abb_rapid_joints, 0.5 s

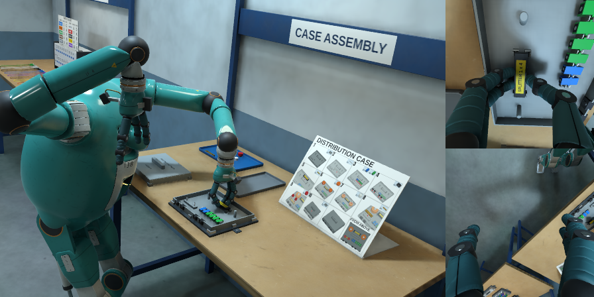R joints 119 110 -70 113 122 -115 -53, 298 -400 381, 1 0 -100, 0 100 0, 126, tips 0 -75 146, 12 74 147, -12 74 147. L joints 89 42 -80 96 -97 80 -60, 465 75 34, 1 1 -100, -68 -74 -1, 15, tips 0 17 145, 12 -15 147, -12 -15 147. Torso joints 468. Base. Camera 678 -1378 780, -15 93 -34, 98 19 9
T_ROB_R: MoveAbsJ [118.9,109.8,-69.8,113.0,122.0,-114.8,-53.2], vmax, fine, tool0;
T_ROB_R: g_MoveTo 126.1;
T_ROB_R: Set_thumb [0.0,-74.9,145.6];
T_ROB_R: Set_index [11.5,73.7,146.7];
T_ROB_R: Set_middle [-11.5,73.7,146.7];
T_ROB_L: MoveAbsJ [88.8,42.4,-79.9,95.8,-96.7,79.7,-60.0], vmax, fine, tool0;
T_ROB_L: g_MoveTo 15.3;
T_ROB_L: Set_thumb [0.0,17.3,145.1];
T_ROB_L: Set_index [11.5,-15.2,147.1];
T_ROB_L: Set_middle [-11.5,-15.0,146.6];
Set_torso [467.9];
Set_base [0.0,0.0,0.0];

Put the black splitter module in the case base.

T_ROB_R: Set_index [11.5,73.6,146.8];
T_ROB_R: Set_middle [-11.5,73.6,146.8];
T_ROB_L: MoveAbsJ [88.9,42.5,-79.8,95.9,-96.5,79.9,-59.9], vmax, fine, tool0;
T_ROB_L: g_MoveTo 21.0;
T_ROB_L: Set_thumb [0.0,21.2,145.5];
T_ROB_L: Set_index [11.5,-18.4,147.2];
T_ROB_L: Set_middle [-11.5,-18.2,146.8];
Set_base [0.2,-0.1,0.0];
